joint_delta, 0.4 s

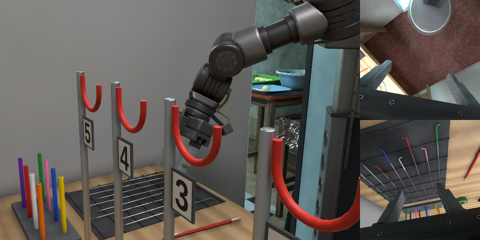R joints 78 -13 113 103 41 -36 -122, 508 -524 879, 35 -35 -87, 70 71 0, 65. L joints 126 -8 -87 119 -70 29 -137, 315 -51 1194, 0 0 -100, 0 100 0, 110. Torso joints 825. Camera 1276 -337 1182, -95 -21 -24, -22 98 2

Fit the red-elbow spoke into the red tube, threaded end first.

R452559500348452542569451 L500501500502500500501500
